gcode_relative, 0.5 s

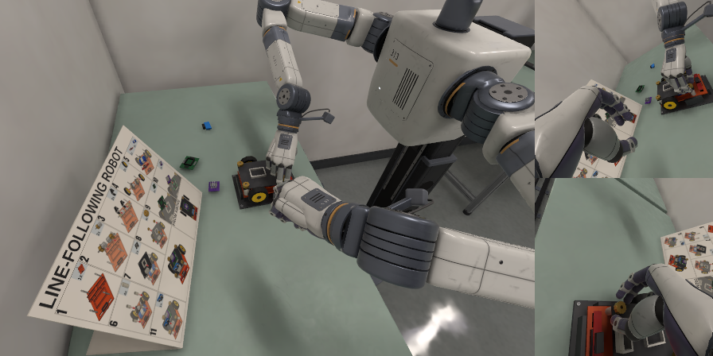R 438 48 86, 0 -1 -100, 47 88 -1, 25, tips 15 27 124, 23 67 125, 6 67 125, -10 40 66, -22 39 60. L 515 291 257, 13 -32 -94, -36 87 -34, 26, tips 15 -26 125, 24 -67 125, 7 -67 126, -10 -40 66, -21 -39 60. Base. Camera 646 549 657, -20 -65 -73, -97 25 4

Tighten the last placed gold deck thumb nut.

T1 G91 G1 X0.7 Y0.5 Z0.1 A0.3 B-0.1 C24.6 S25.2
T2 G91 G1 X0.0 Y0.0 Z0.0 A0.0 B0.0 C0.0 S25.6
